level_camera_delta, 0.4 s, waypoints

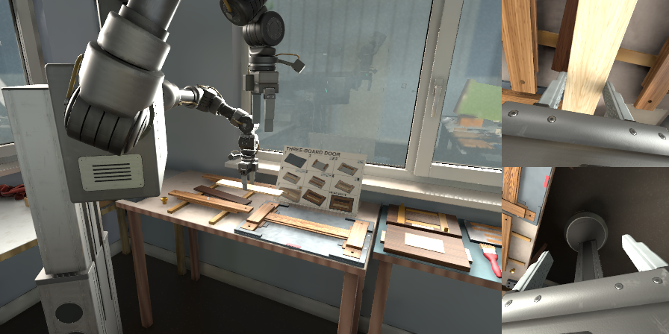R 28 117 735, 0 100 0, 22 0 -98, 110. L -9 500 1303, 0 100 0, 48 0 88, 57. Base. Camera 593, 0 30 95, 100 0 0

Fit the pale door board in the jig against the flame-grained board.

R500499500500500500500 L582499367499499499490 B500500500
